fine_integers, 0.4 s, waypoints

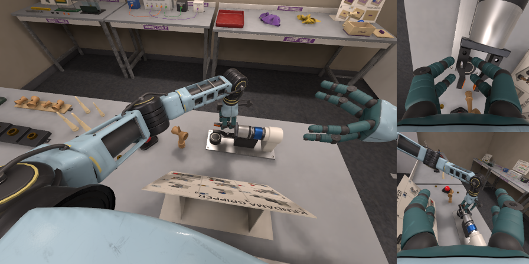R 456 -150 1223, 17 96 -20, 97 -13 21, 112, tips 19 -66 131, 19 66 131, -19 66 131, -19 -66 131. L 576 65 946, 0 -2 -100, -91 -42 1, 29, tips 18 22 131, 19 -23 132, -19 -22 131, -19 22 132. Base. Camera 123 25 1480, 55 21 -81, 36 -93 0
45559,-15031,122256,-13906,-14440,-13622,11170,1857,-6585,13115,1857,6569,13121,-1857,6569,13121,-1857,-6570,13121,57648,6472,94558,26362,-16865,143,2876,1828,2241,13109,1857,-2255,13159,-1857,-2214,13072,-1857,2220,13153,0,0,0

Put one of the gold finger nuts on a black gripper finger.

45552,-15034,122259,-13907,-14457,-13626,11170,1857,-6583,13116,1857,6567,13123,-1857,6567,13123,-1857,-6567,13123,57440,8871,98779,26960,-16267,705,1735,1828,1741,13109,1857,-1655,13058,-1857,-1814,13072,-1857,1620,13053,16,-8,4
